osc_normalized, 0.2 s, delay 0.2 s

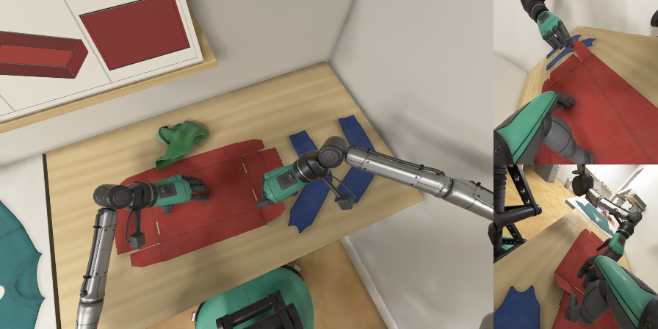R 407 -180 59, 0 7 -100, -1 100 7, 20, tips 17 22 106, 17 72 108, 6 43 74, -10 40 66, -22 39 59. L 505 49 15, 1 -3 -100, 1 100 -3, 96, tips 15 11 122, 21 -106 124, 4 -107 125, -13 -107 122, -28 -104 102. Base. Camera 300 -54 676, 35 -14 -93, -38 -93 0

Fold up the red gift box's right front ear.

[0.001, 0.037, 0.039, 0.000, 0.000, 0.000, 0.85, 0.000, 0.000, 0.000, 0.000, 0.000, 0.000, 0.000, 0.000, 0.000, 0.000, 0.000, 0.000, 0.000, 0.000, 0.000, 0.000, 0.000, 0.000, 0.000, 0.000, 0.000, -0.81, 0.010, 0.003, 0.000, 0.000, 0.000, 0.000, 0.006, 0.001, 0.000, 0.000, 0.000, 0.000, 0.000, 0.000, 0.000, 0.000, 0.000, 0.000]
